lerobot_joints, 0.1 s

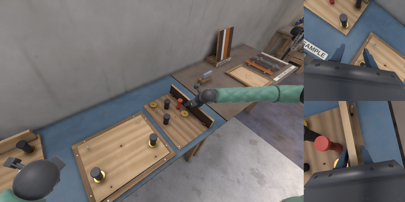R joints 46 58 -70 113 -147 62 61, 749 -309 45, 55 1 -84, 2 -100 0, 38. L joints 62 83 -74 126 -131 71 74, 665 508 237, 50 22 -84, 40 -91 0, 56. Torso joints 801. Base. Camera 344 297 795, 55 -39 -74, -55 -83 3
{"right_j1.pos": 45.9, "right_j2.pos": 58.2, "right_j3.pos": -70.4, "right_j4.pos": 112.8, "right_j5.pos": -147.1, "right_j6.pos": 62.5, "right_j7.pos": 61.1, "right_grip.pos": 35, "left_j1.pos": 62.4, "left_j2.pos": 82.6, "left_j3.pos": -73.9, "left_j4.pos": 125.7, "left_j5.pos": -131.4, "left_j6.pos": 71.5, "left_j7.pos": 74.5, "left_grip.pos": 51, "t1.pos": 800.7, "forward.pos": 0.0, "left.pos": 0.0, "turn_left.pos": 0.0}

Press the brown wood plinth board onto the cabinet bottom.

{"right_j1.pos": 46.0, "right_j2.pos": 58.2, "right_j3.pos": -70.5, "right_j4.pos": 112.8, "right_j5.pos": -146.9, "right_j6.pos": 62.2, "right_j7.pos": 60.6, "right_grip.pos": 0, "left_j1.pos": 62.4, "left_j2.pos": 82.6, "left_j3.pos": -73.9, "left_j4.pos": 125.7, "left_j5.pos": -131.4, "left_j6.pos": 71.5, "left_j7.pos": 74.5, "left_grip.pos": 51, "t1.pos": 800.7, "forward.pos": 0.0, "left.pos": 0.1, "turn_left.pos": 0.0}
